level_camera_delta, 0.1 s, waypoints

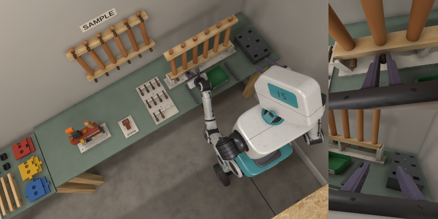R 452 1497 791, -60 26 75, 78 0 63, 70. L -18 1555 774, -37 66 65, 87 0 49, 16. Base. Camera 1631, -11 94 32, 99 12 0

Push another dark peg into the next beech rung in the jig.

R500500499 L499499501502499500508 B500500500
